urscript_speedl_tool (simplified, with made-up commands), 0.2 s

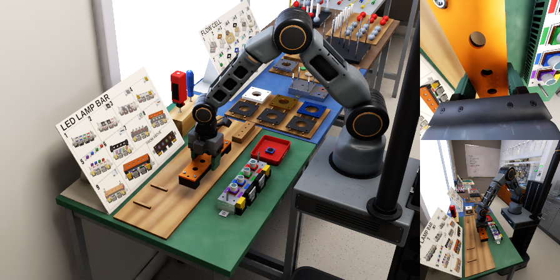R -16 949 1278, 0 100 0, 87 0 -49, 56. Base. Camera 1029, 0 56 83, 100 0 0

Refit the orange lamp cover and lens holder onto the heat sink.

speedl(in_tool([0.007, 0.075, -0.126, 0.00, 0.00, 0.00]), a=5)
rq_move(131)
set_base([0.000, 0.000, 0.00])
